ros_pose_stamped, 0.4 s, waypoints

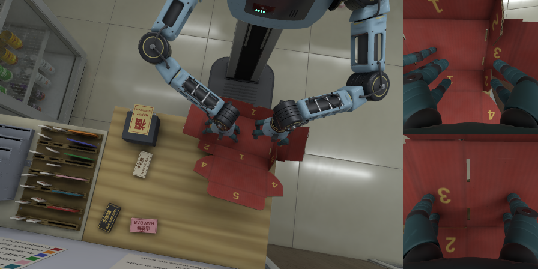R 462 -102 865, 0 -1 -100, 11 99 -1, 112, tips 19 -66 131, 19 66 131, -19 66 131, -19 -66 132. L 471 67 963, 6 0 -100, 11 99 1, 70, tips 19 43 130, 19 -43 130, -19 -43 129, -19 43 129. Base. Camera 714 -137 1919, -21 -4 -98, -16 99 0
right_pose: {position: {x: 0.4619, y: -0.1022, z: 0.8647}, orientation: {x: 0.053, y: 0.999, z: -0.003, w: 0.001}}
right_gripper: {position: 0.1117}
right_thumb: {thumb_x: 0.0187, thumb_y: -0.0660, thumb_z: 0.1313}
right_index: {index_x: 0.0186, index_y: 0.0662, index_z: 0.1311}
right_middle: {middle_x: -0.0186, middle_y: 0.0662, middle_z: 0.1310}
right_ring: {ring_x: -0.0186, ring_y: -0.0657, ring_z: 0.1315}
left_pose: {position: {x: 0.4710, y: 0.0672, z: 0.9627}, orientation: {x: 0.056, y: 0.998, z: 0.003, w: 0.029}}
left_gripper: {position: 0.0697}
left_thumb: {thumb_x: 0.0186, thumb_y: 0.0430, thumb_z: 0.1295}
left_index: {index_x: 0.0186, index_y: -0.0429, index_z: 0.1297}
left_middle: {middle_x: -0.0186, middle_y: -0.0431, middle_z: 0.1293}
left_ring: {ring_x: -0.0186, ring_y: 0.0432, ring_z: 0.1295}
base: {forward: 0.0000, left: 0.0000, turn_left: 0.000}

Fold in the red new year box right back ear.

right_pose: {position: {x: 0.4605, y: -0.1035, z: 0.8572}, orientation: {x: 0.048, y: 0.999, z: -0.015, w: 0.000}}
right_gripper: {position: 0.1012}
right_thumb: {thumb_x: 0.0186, thumb_y: -0.0642, thumb_z: 0.1312}
right_index: {index_x: 0.0186, index_y: 0.0592, index_z: 0.1336}
right_middle: {middle_x: -0.0186, middle_y: 0.0608, middle_z: 0.1327}
right_ring: {ring_x: -0.0186, ring_y: -0.0638, ring_z: 0.1320}
left_pose: {position: {x: 0.4762, y: 0.0426, z: 0.8794}, orientation: {x: 0.057, y: 0.998, z: -0.001, w: 0.024}}
left_gripper: {position: 0.0701}
left_thumb: {thumb_x: 0.0186, thumb_y: 0.0435, thumb_z: 0.1299}
left_index: {index_x: 0.0186, index_y: -0.0431, index_z: 0.1291}
left_middle: {middle_x: -0.0186, middle_y: -0.0435, middle_z: 0.1294}
left_ring: {ring_x: -0.0186, ring_y: 0.0429, ring_z: 0.1295}
base: {forward: 0.0007, left: -0.0001, turn_left: -0.001}
